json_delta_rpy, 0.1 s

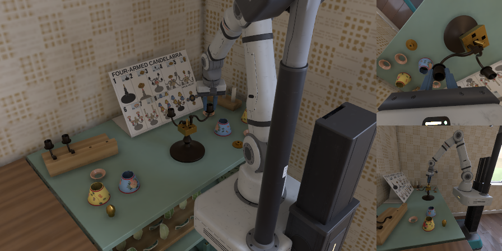R 475 -163 178, 12 -8 -99, 54 84 -1, 28. Base. Camera -419 694 928, 64 -53 -56, -64 -77 -1

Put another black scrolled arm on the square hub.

{"arm": {"position": {"x": 0.1, "y": 0.1, "z": -1.8}, "grip": 0.01}}
